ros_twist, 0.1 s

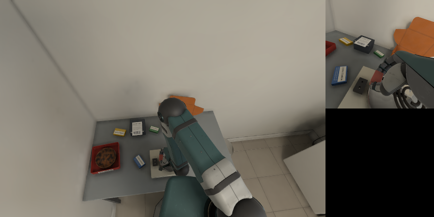R 300 279 945, -11 40 -91, 97 26 0, 31, tips 15 23 124, 20 69 125, 3 69 125. Base. Camera 11 192 1878, 57 15 -80, 26 -97 0

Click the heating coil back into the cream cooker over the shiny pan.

twist: {linear: {x: -0.035, y: 0.081, z: -0.096}, angular: {x: -0.06, y: -0.06, z: 0.23}}
gripper: {position: 0.016}
thumb: {thumb_x: 0.000, thumb_y: 0.000, thumb_z: 0.000}
index: {index_x: 0.000, index_y: 0.000, index_z: 0.000}
middle: {middle_x: 0.000, middle_y: 0.000, middle_z: 0.000}
cmd_vel: {linear: {x: 0.000, y: 0.000}, angular: {z: 0.00}}
